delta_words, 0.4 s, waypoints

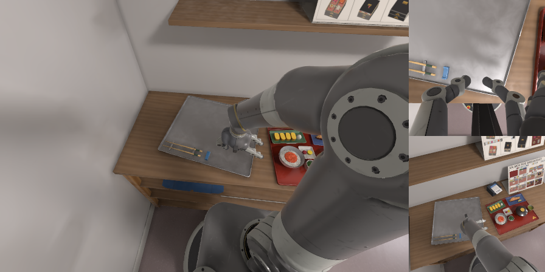R 125 651 394, 3 98 20, 99 0 -14, 25, tips 0 -26 176, 30 125 157, 0 23 178, -30 125 157. Base. Camera 766, 0 82 57, 100 0 0

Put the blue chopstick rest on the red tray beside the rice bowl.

R left 94 down 18 away 7 tipaway 2 cw 9 open 1t500500500i500500500m500500500r500500500 B500500500
